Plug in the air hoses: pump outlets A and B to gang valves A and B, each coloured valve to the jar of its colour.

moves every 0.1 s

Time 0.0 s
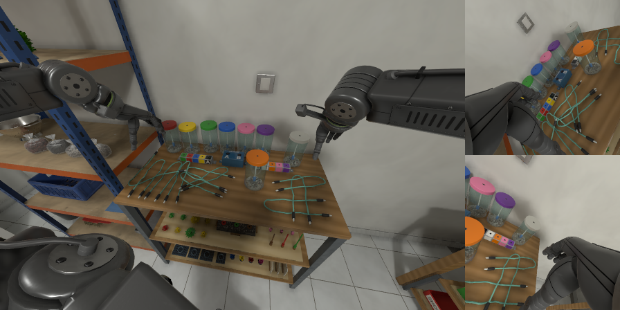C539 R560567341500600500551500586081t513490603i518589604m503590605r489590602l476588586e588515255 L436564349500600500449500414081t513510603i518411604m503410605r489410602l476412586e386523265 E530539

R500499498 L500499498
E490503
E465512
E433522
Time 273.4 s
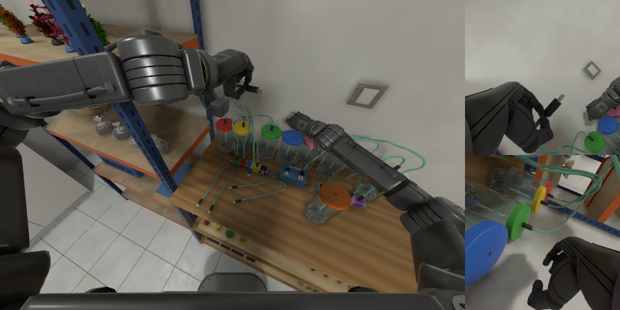C549 R570603388536535587408495540016t514519590i514559592m506537562r492534555l483533550e607586274 L505542336537580547448560439000t515470590i516456592m506462553r492464547l481464543e402533296 E500549

L501471502485490485500e509487501
L501471502485490486500
L502472502486490486500
L502473502485489486500
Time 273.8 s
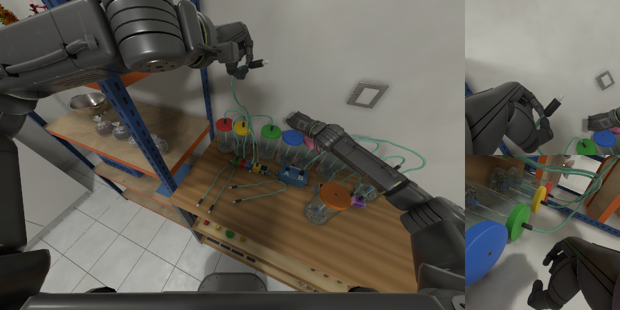C549 R570603388536535587408495540016t514519590i514559592m506537562r492534555l483533550e607586274 L506532337546581537466555423000t515470590i516456592m506462553r492464547l481464543e405529297 E500549

L502474502485489485500
L502474502485489485500
L502474502486490485500
L501475502486490485500e510489501
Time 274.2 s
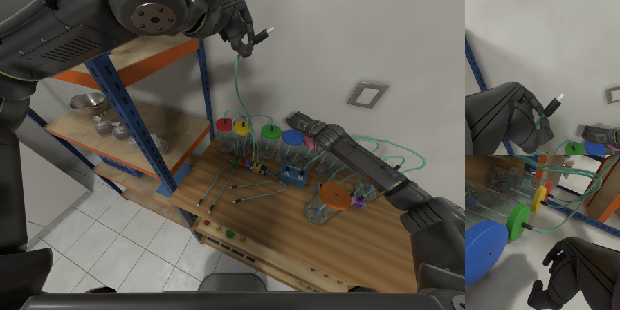C549 R570603388536535587408495540016t514519590i514559592m506537562r492534555l483533550e607586274 L508522338557578528488542410000t515470590i516456592m506462553r492464547l481464543e409526298 E500549

L501475501486490485500e508482496
L501475501486489485500e507478493
L501475500486489485500e506475490
L500476499486489485500e506479491
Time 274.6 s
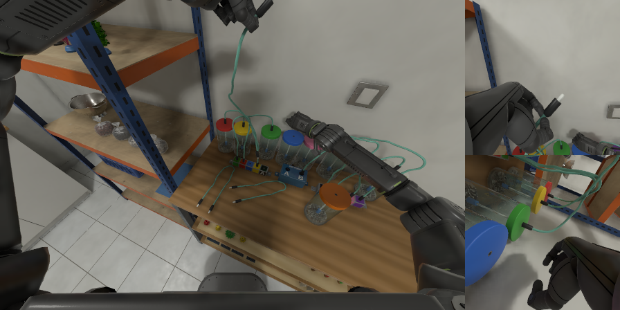C549 R570603388536535587408495540016t514519590i514559592m506537562r492534555l483533550e607586274 L509513339567571523506526404000t515470590i516456592m506462553r492464547l481464543e411519296 E500549

L499477497486489485500e505481491
L496478493487489485500e501481488
L492482486489491487500e495484486
L489487479491493489500e489486483
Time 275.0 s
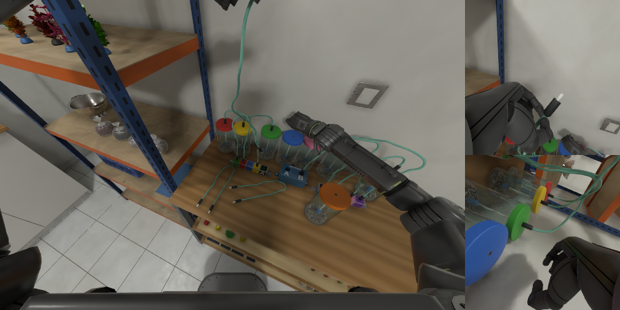C549 R570603388536535587408495540016t514519590i514559592m506537562r492534555l483533550e607586274 L508506337576562521521508403000t515470590i516456592m506462553r492464547l481464543e412512291 E500549

L488492477494495492500e487488483
L489496479496497495500t503478486i505521483e488492486
L493498486t503478485i505522482
Lt502481489i504518486m500500499l500500499
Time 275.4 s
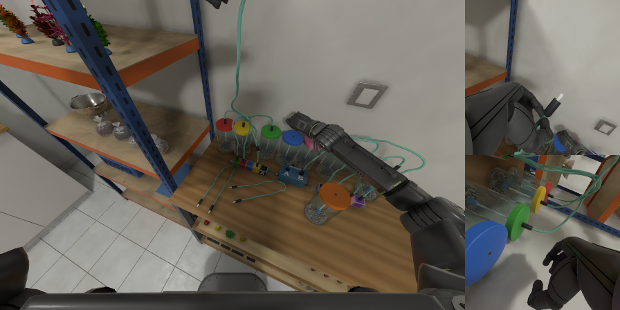C549 R570603388536535587408495540016t514519590i514559592m506537562r492534555l483533550e607586274 L505504331579557521526500403000t515470590i516456592m506462553r492464547l481464543e408509287 E500549

Lt501486492i503515490r500500499
Lt501488494i502513492
hold
Li502513491
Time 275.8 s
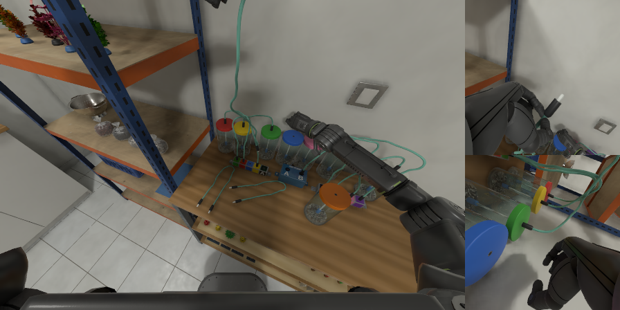C549 R570603388536535587408495540016t514519590i514559592m506537562r492534555l483533550e607586274 L505504330579558521525500403000t515470591i516456592m506462552r492464546l481464542e408509286 E500549

Ll501500501
L498500498m500500501r500500501
L498500498
hold
hold
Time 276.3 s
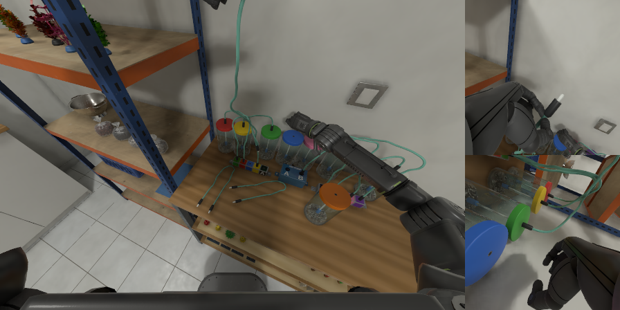C549 R570603388536535587408495540016t514519590i514559592m506537562r492534555l483533550e607586274 L505504330579558521525500403000t515470591i516456592m506462553r492464547l482464543e407509286 E500549

L499494497
L500487496
L501478495e507487493
L502472495e509482489
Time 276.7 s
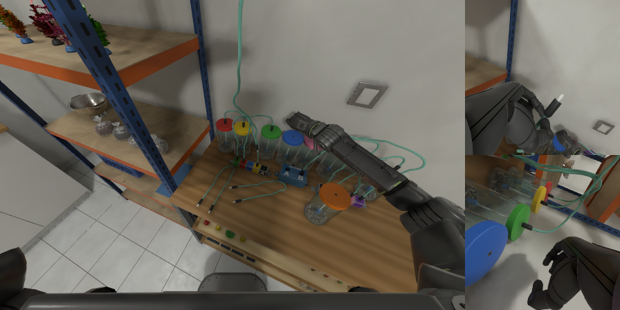C549 R570603388536535587408495540016t514519590i514559592m506537562r492534555l483533550e607586274 L505499329579558521525500403000t515470591i516456592m506462553r492464547l482464543e409507285 E500549

L502468495e511480488
L502466494e512480487
L502466494t502485491i503515489e512480487
L502466495t502483490i503517487e513482488
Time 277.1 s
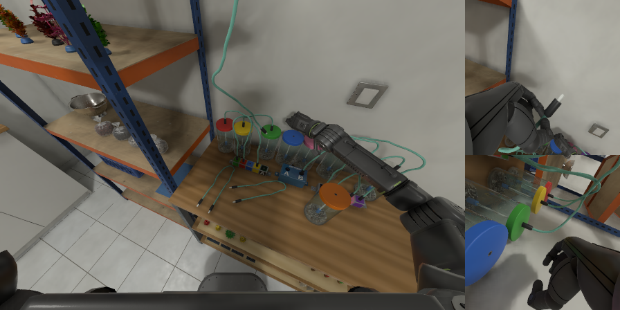C549 R570603388536535587408495540016t514519590i514559592m506537562r492534555l483533550e607586274 L507488328579558521525500403000t515470590i516456592m506462553r492464547l482464543e412500281 E500549

L502467495t502481488i504518485e514482488
L502467495t503479486i505520483e515483487
L502467495t503477484i505522481e516484489
L502467495t504476483i506522480
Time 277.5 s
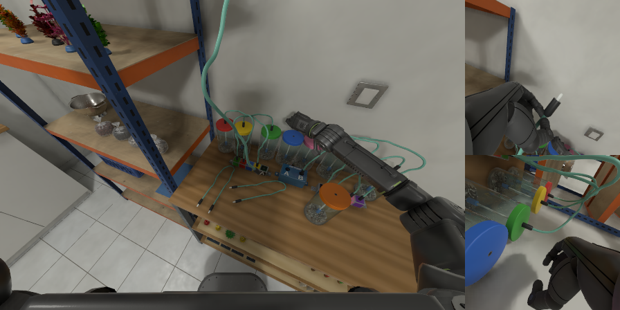C549 R570603388536535587408495540016t514519590i514559592m506537562r492534555l483533550e607586274 L507478327579558521525500403000t515470590i516456592m506462553r492464547l482464543e417494276 E500549

L502470495
L501474495
L500479496e513492495
L500484497e510493494
